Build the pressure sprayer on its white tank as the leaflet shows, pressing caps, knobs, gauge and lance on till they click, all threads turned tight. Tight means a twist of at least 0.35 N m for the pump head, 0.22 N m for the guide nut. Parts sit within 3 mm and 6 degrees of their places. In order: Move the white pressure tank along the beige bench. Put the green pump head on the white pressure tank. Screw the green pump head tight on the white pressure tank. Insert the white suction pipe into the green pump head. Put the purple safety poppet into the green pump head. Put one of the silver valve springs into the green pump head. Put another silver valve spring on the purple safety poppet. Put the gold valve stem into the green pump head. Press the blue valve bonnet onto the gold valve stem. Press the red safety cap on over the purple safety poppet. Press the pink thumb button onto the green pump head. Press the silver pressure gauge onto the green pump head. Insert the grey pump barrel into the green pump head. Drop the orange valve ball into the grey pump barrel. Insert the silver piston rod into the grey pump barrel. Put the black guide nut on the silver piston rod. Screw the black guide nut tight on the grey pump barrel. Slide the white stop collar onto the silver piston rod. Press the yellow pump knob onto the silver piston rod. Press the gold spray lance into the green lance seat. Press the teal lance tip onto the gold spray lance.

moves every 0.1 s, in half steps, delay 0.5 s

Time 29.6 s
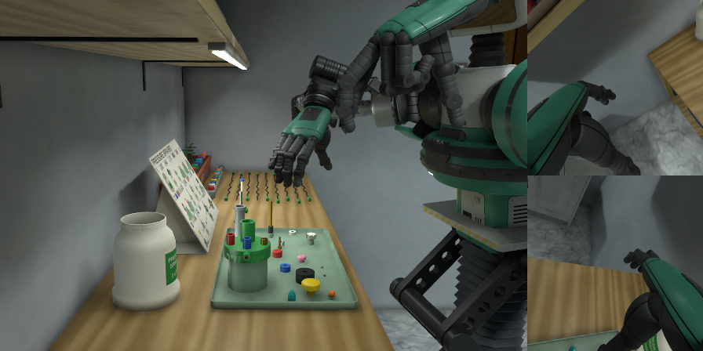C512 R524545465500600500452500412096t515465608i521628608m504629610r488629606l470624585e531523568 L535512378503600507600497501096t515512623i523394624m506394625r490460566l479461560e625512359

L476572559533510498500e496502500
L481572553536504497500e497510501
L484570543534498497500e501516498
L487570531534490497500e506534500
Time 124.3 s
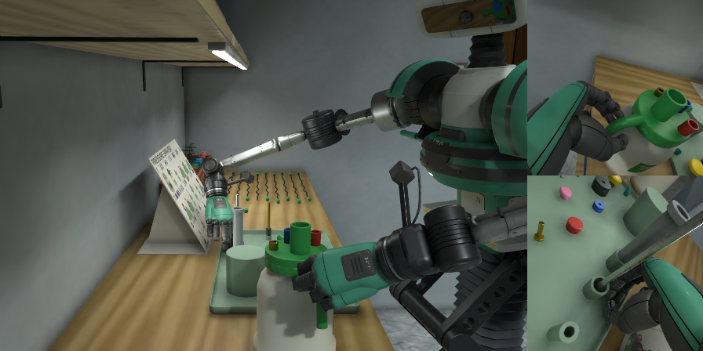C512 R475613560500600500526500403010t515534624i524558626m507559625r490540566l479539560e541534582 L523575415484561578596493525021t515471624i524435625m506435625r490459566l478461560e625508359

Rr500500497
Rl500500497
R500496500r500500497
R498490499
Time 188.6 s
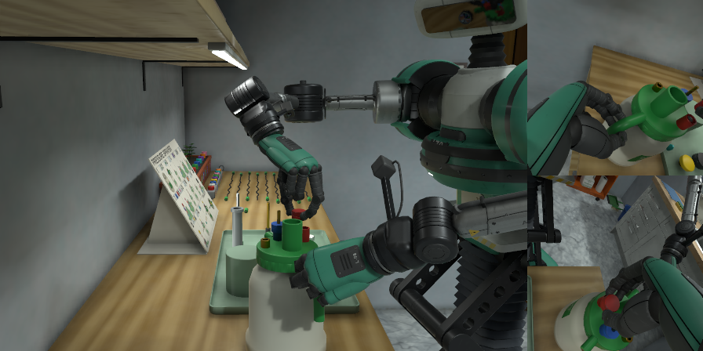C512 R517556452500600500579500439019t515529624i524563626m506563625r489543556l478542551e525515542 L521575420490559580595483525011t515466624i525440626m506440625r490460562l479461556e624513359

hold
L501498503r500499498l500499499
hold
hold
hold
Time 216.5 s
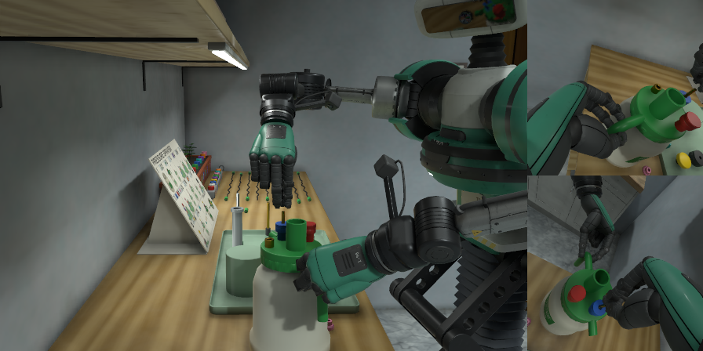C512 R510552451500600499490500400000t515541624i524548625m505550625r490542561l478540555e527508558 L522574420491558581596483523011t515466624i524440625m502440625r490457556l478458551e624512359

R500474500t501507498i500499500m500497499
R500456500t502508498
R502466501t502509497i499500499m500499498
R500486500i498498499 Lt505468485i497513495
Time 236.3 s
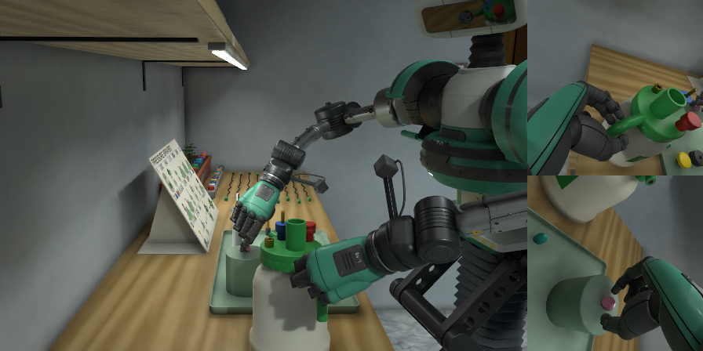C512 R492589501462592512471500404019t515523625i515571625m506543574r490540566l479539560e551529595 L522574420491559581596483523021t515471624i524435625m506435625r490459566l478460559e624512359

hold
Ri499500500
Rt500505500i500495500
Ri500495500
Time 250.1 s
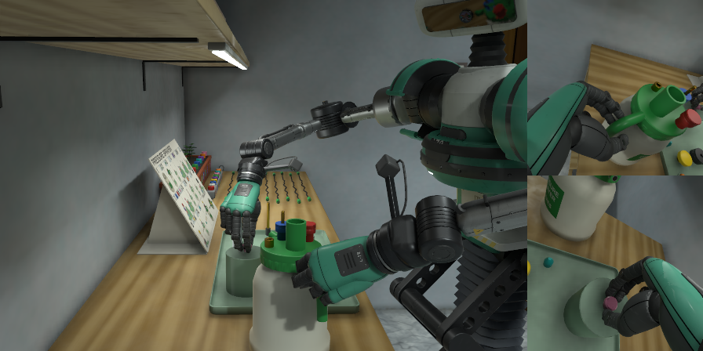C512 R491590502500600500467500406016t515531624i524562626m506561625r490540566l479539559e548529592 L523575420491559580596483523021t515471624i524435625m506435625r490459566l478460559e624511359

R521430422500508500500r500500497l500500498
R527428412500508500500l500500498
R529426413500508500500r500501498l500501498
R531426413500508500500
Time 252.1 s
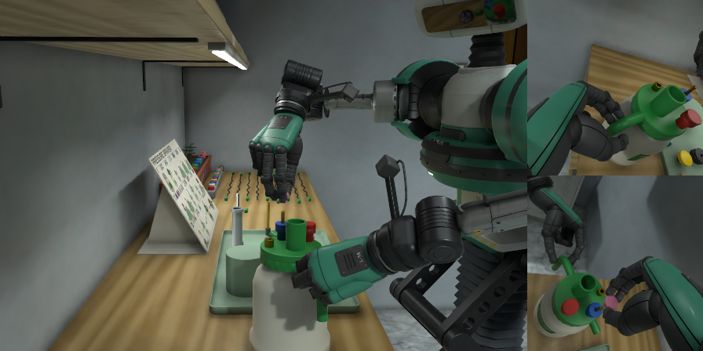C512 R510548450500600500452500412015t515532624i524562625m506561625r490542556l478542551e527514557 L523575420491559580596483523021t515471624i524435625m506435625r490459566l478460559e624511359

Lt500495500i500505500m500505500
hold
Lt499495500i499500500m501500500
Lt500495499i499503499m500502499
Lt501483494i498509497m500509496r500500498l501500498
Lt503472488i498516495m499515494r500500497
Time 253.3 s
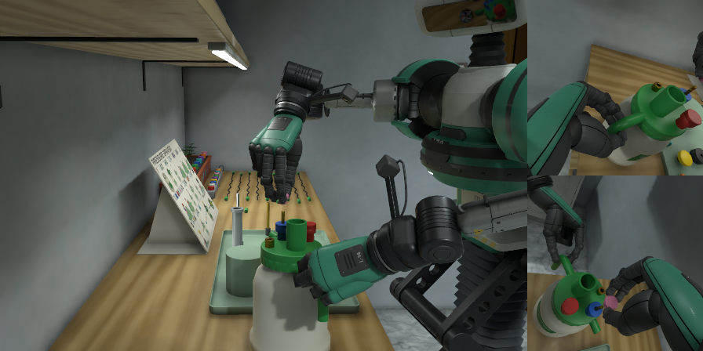C512 R510548450500600499452500412015t515532624i524562625m506561625r490542556l478542551e527514557 L523575420491559580596483523011t515465624i524439625m506439625r490459563l479460556e624511359

R504504502 Lr500499497l500499498
R505508504
R503512503
R502512501 Lr499499499l500499498
R502512501
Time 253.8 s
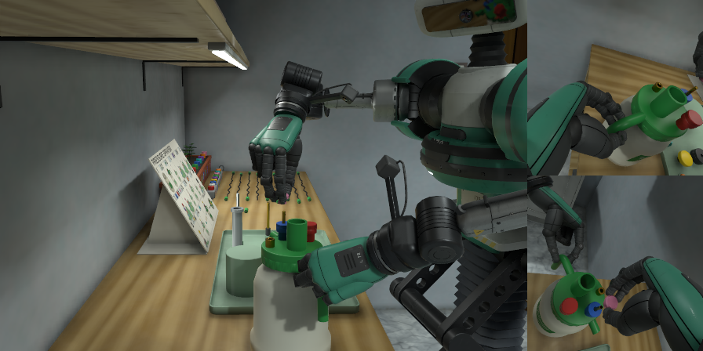C512 R510548450500600499452500412015t515532624i524562625m506561625r490542556l478542551e527514557 L523575420491559580596483523011t516465624i525439625m507439625r490460559l479460554e624511359

R502510501
R500510500 Lr500499499
R500506500
R500504500
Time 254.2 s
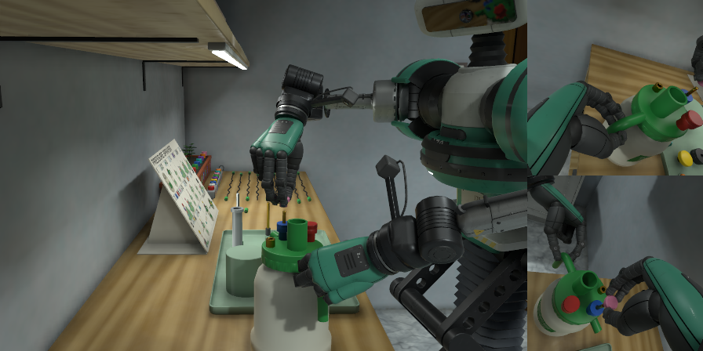C512 R510550451500600499452500412015t515532624i524562625m506561625r490542556l478542551e527515558 L523575420491560580596483523011t516465624i525439625m507439625r490458557l478458552e624511359

Rt501509498i499494498m500495498r500501499
Rt502511497i499493498m500494498
Rt502512496m500494497
hold
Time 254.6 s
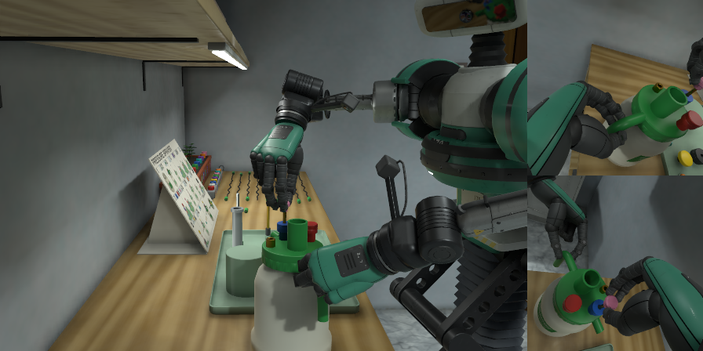C512 R510552451500600499452500412015t515532624i524562625m506561625r490542556l478542551e527516558 L523575420491560580596483523011t516465624i525439625m507439625r490457556l478458551e624511359

R502500501
R502494501t501512497
R500486500
R500482500
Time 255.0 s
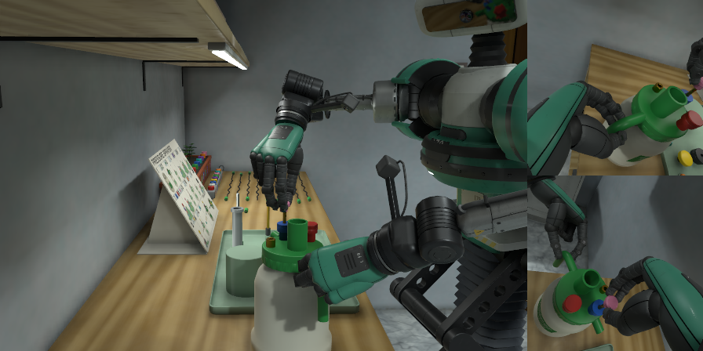C512 R510552451500600499452499412014t515532624i524562625m506561625r490543556l478542551e527516558 L523575420491559580596483523011t516465624i525439625m507439625r490457556l478458550e624511359

R500486500t500508498i499495498m500497499
hold
hold
hold
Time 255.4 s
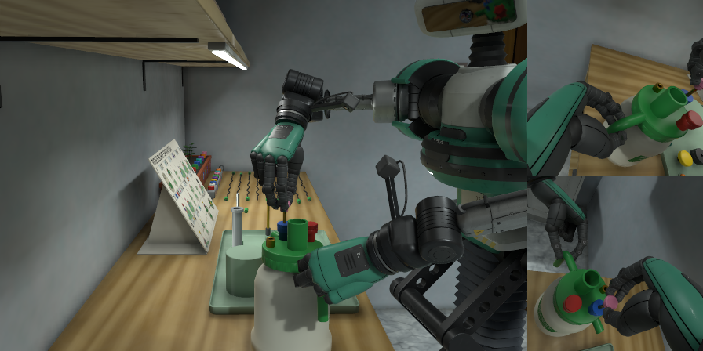C512 R510551451500600499452500412014t516532624i524562625m506561625r490543556l478542551e527515558 L523575420491559580596483523011t516465624i525439625m507439625r490457556l478458550e624511359

R503504503
R505510504
R503512503
R500512500
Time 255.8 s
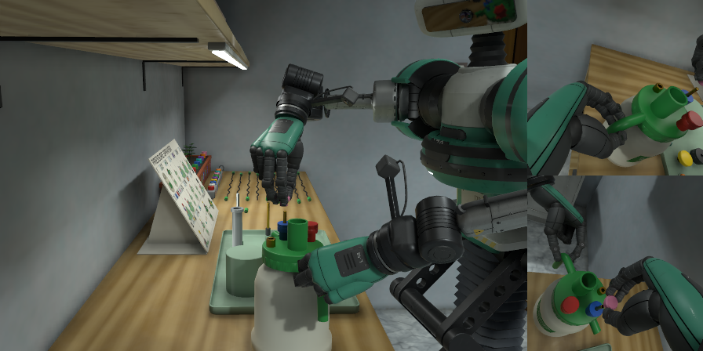C512 R510549451500600499452500412015t515532624i524562625m506561625r490543556l478542551e527515557 L523575420491559580596483523011t516465624i525439625m507439625r490457556l478458550e624511359

R500510500
R500508500
hold
Rt501510497m500496498
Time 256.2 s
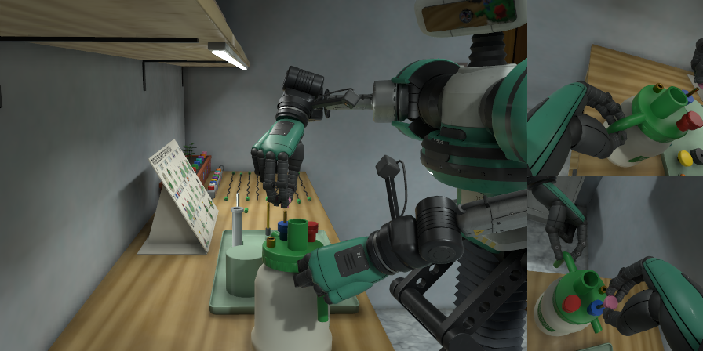C512 R511550451500600499452500412015t515532624i524562625m506561625r490543556l478542551e527515558 L523575420491559580596483523011t516465624i525439625m507439625r490457556l478458550e624511359

Rt501511496i499494498m500495498
Rt501513496m500494498
Ri499493498
R502498501t501512497 Lt505469485i496517493
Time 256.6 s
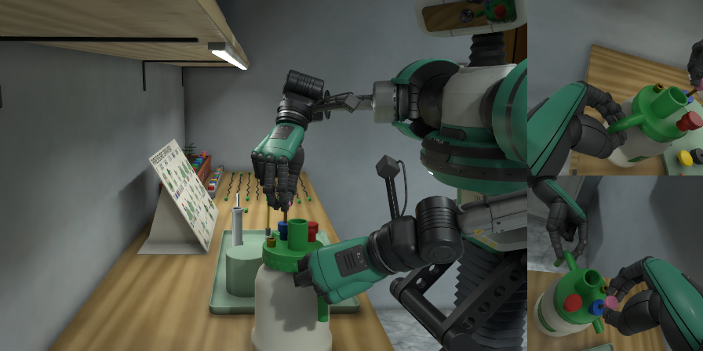C512 R511552451500600499452499412015t515532624i524562625m506561625r490543556l478542551e527516558 L523575420491559580596483523011t516465624i525439625m507439625r490457556l478458550e624511359

R502492501
R500488500
R500484500t501508498i498496499m500496499
R500486500
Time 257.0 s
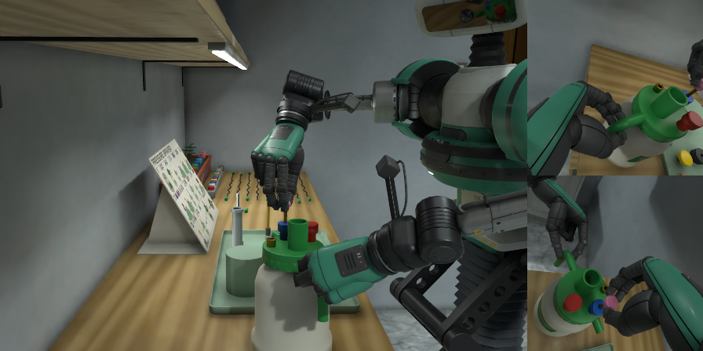C512 R511552451500600499452499412014t515532624i524562625m506561625r490543556l478542551e527516558 L523575420491559580596483523011t516465624i525439625m507439625r490457556l478458550e624511359

Ri499495499
hold
hold
R500506500
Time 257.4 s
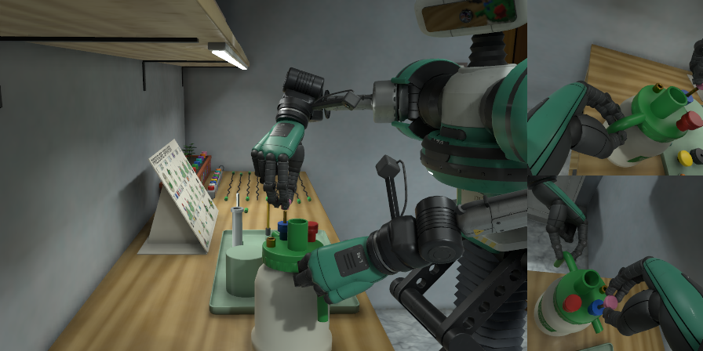C512 R511550451500600499452500412014t515532624i524562625m506561625r490543556l478542551e527516558 L523575420491559580596483523011t515465624i523439625m507439625r490457556l478458550e624511359

R500512500
R502514501
R502510501
R500508500
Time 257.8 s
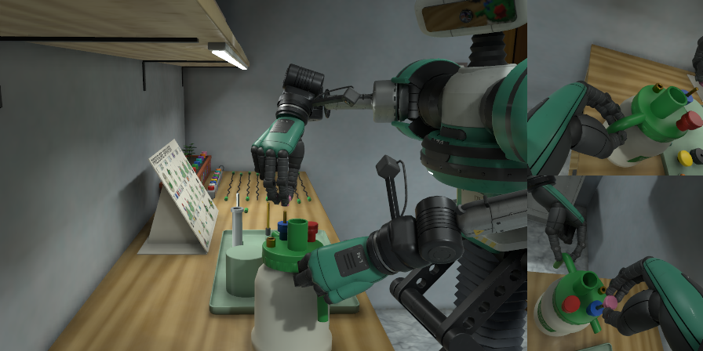C512 R511549451500600499452500412015t516532624i524562625m507561626r490543556l478542551e527515558 L523575420491559580596483523011t515465624i523439625m507439625r490457556l478458550e624511359

R500506500
R500504500
hold
hold
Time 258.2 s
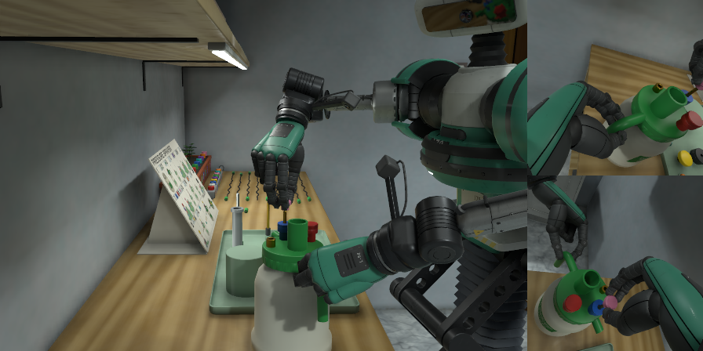C512 R511551451500600499452500412015t516532624i524562625m507561626r490543556l478542551e527516558 L523575420491559580596483523011t515465624i523439625m507439625r490457556l478458550e624511359

hold
R500502500
hold
R502502501
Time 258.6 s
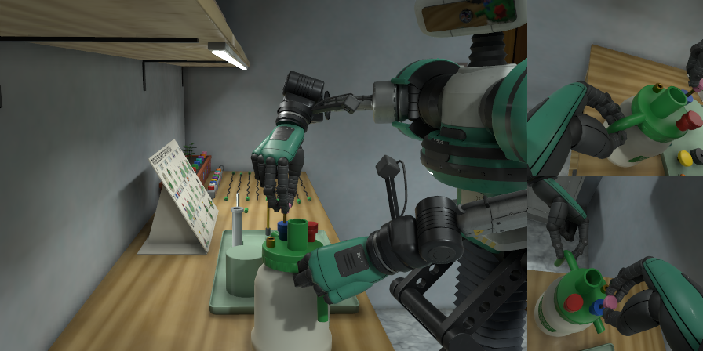C512 R511552451500600499452500412015t516532624i524562625m507561626r490543556l478542551e527517558 L523575420491559580596483523011t515465624i523439625m507439625r490457556l478458550e624511359

hold
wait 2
Rt500504499i499498499m500498499
Rt500499500i500499500m500499500
Ri500501500m500501500
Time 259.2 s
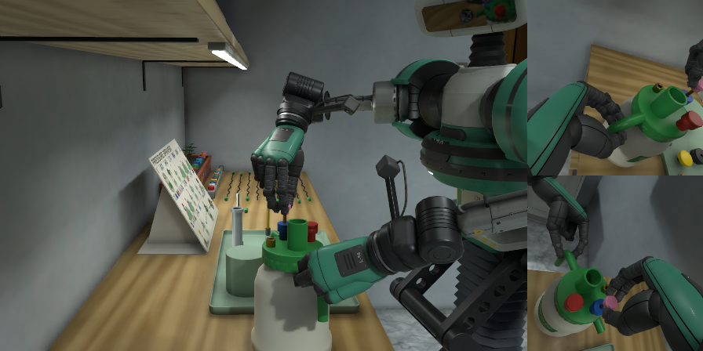C512 R511553451500600499452500412015t516532624i524562625m507561626r490543556l478542551e527517558 L523575420491559580596483523011t515465624i523439625m507439625r490457556l478458550e624511359

Rt500499500i500502500m500502500
Rt500499500i500503500m500503500
Rt500497500i500503500m500503500
Ri500503500m500504500r500499501l500500501
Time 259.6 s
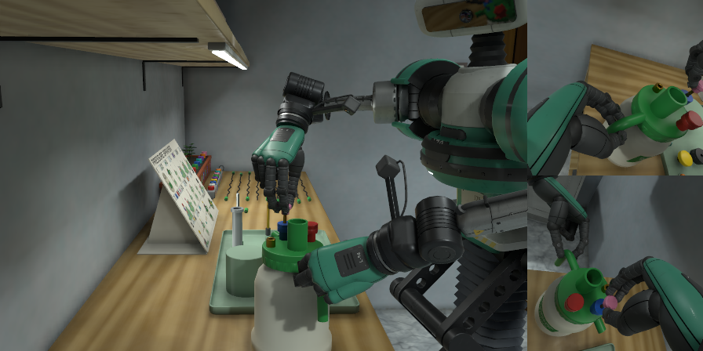C512 R511553451500600499452500412016t515530624i524563625m507561626r490543556l478542551e527517558 L523575420491559580596483523011t515465624i523439625m507439625r490457556l478458550e624511359

Rr500498504l501498503
R500500500l501498505
Rr500499506l500499503
R500496500502500501500r500499505
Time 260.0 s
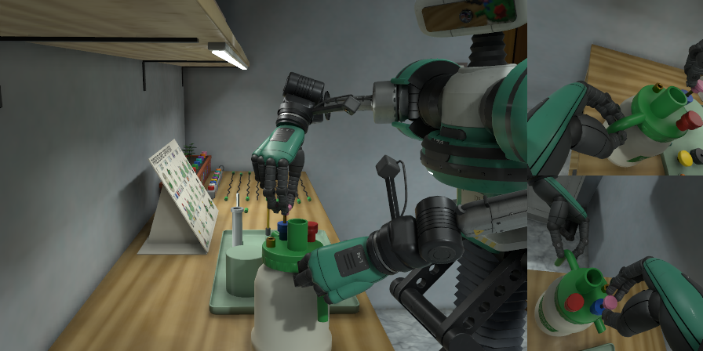C512 R511553451500600499452500412021t515529624i524566625m507564626r490543556l478542551e527517558 L523575420491559580596483523011t515465624i523439625m507439625r490457556l478458550e624511359

R500490500r500499504l500500502
R500482500
R501474503r500500502
R501476503l500500502
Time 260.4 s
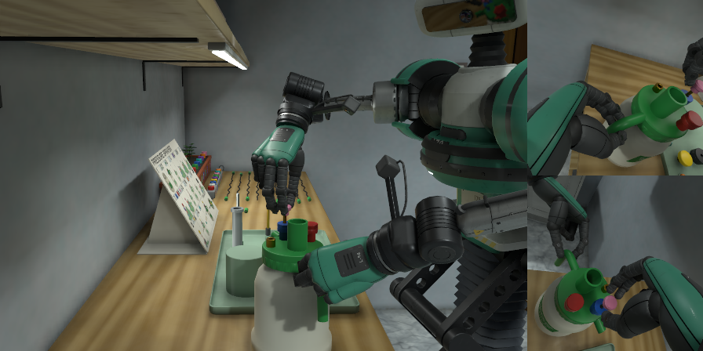C512 R511553451500600499452500412025t515527624i524568625m507567626r490541561l479540555e527517558 L523575420491559580596483523011t515465624i523439625m507439625r490457556l478458550e624511359

R501486503
hold
Rl501500501
hold
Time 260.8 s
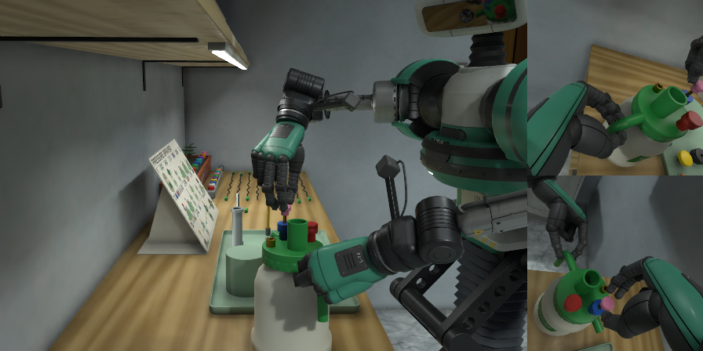C512 R511550451500600500452500412025t515527624i524568625m507567626r490540565l478540557e527515557 L523575420491559580596483523011t515465624i523439625m507439625r490457556l478458550e624511359

Rt500502500i500497500m500496500l500499501
Rt500505500i500495500m500494500 Lt505470486m498516493
Ri500495500m500494499
Rt500504500i500494500m500494499
Rt500504500i500495500m500494500
Rt500504500i500494500
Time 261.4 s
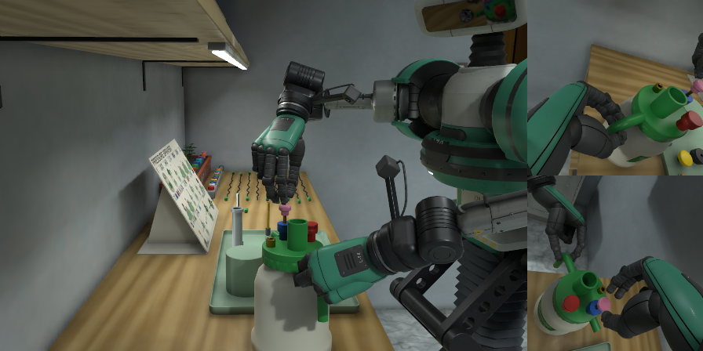C512 R511548451500600500452500412025t515527624i524567625m507567626r490540566l479540559e527515557 L523575420491559580596483523011t515465624i523439625m507439625r490457556l478458550e624511359

Rt499504500i500494500m500495500
Rt499504500i500494500m500494500
Rt500504500i499494500
Rt500504500
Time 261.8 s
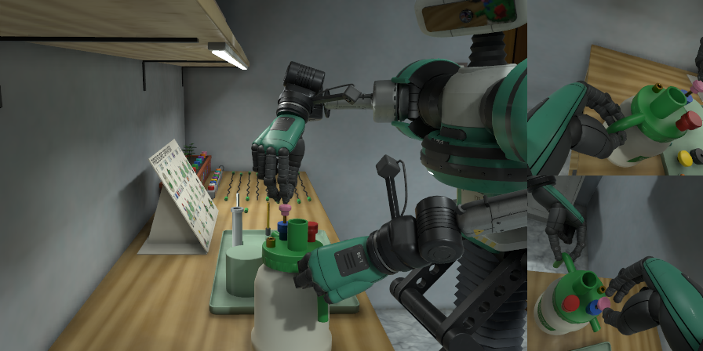C512 R511548451500600500452500412011t516533624i524560626m507558625r490540566l478539560e527515558 L523575420491559580596484523011t515465624i523439625m505439625r490457556l478458550e624511359

Rt500505500
R501504498t500503500e499494497
R502508496t502515494i498492496m499492496r500500499l501500499
R501512498t503526487i497486493m498487492r500500498l501501498
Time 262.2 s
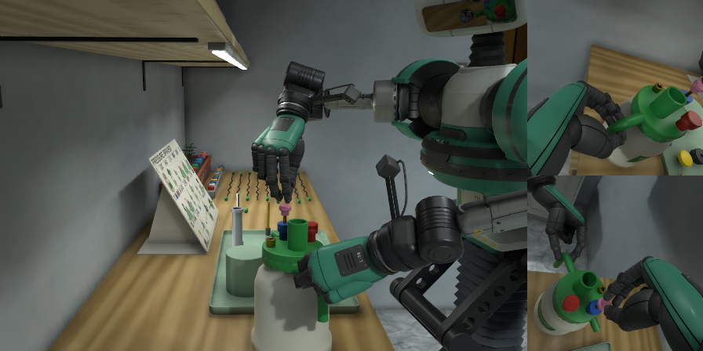C512 R511548451500600500452500412000t515538624i524553626m507551626r490540566l478539560e527515558 L523575420491559580596484523011t515465624i523439625m505439625r490457556l478458550e624511359

R500512500t503524488i497488494m498488493r500500497l501501497
R500514500t502519491i496491496m498491494r500500497
R500514500t500509496i496497499m497496498r500500497l501500497
R500518500500500500500t503528484i494486493m497487492r500500497
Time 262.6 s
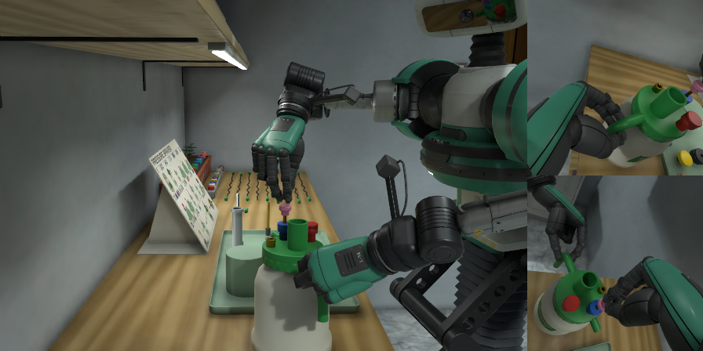C512 R511549451500600500452500412000t515541625i523551626m507551626r490540566l478539560e527514557 L523575420491560580596484523011t515465624i523439625m505439625r490457556l478458550e624511359

R499522502t508545466i491475485m498477483r500500497l500500498
R497528503t510548459i490470481m497474480r500500497l500500498
R496530505l500500498
R498530504t510543462i491472482r499501498l500501498
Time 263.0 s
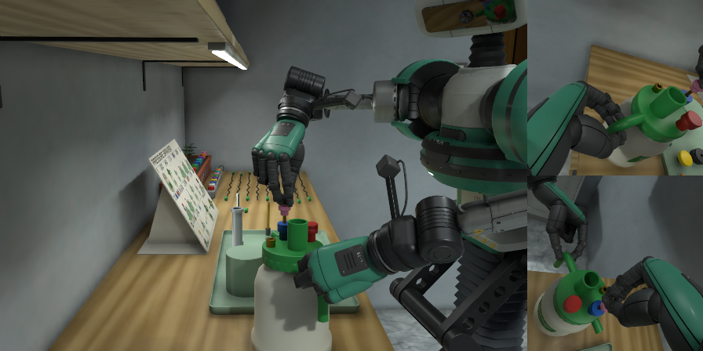C512 R511550451500600500452500412000t516545623i525549625m506549624r490540562l479540557e527515557 L523575420491560580596484523011t515465624i523439625m505439625r490457556l478458550e624511359

Rm497476482
Rt506526481i494482489m499493496 L498500499501500498500
Rt509531471i492476484m499494496r500501499l500501499
Rm499495497
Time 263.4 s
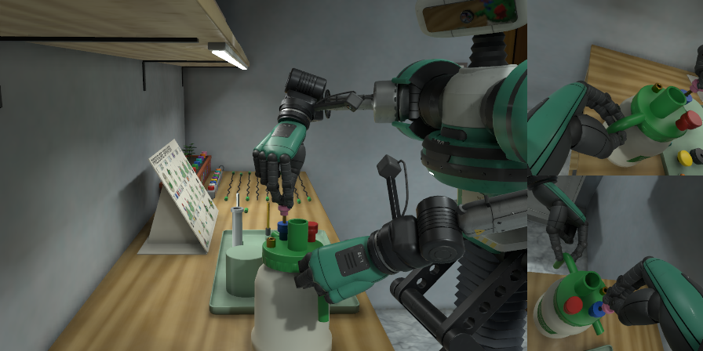C512 R511551450499600499452498412000t516552620i524548625m505547622r491540559l479540553e527516558 L523575420491559580596484523011t515465624i523439625m505439625r490457556l478458550e624511359

Rr500501499 Lt504470486
Rt509530472m499494496r500502499
R495502502
R492492503
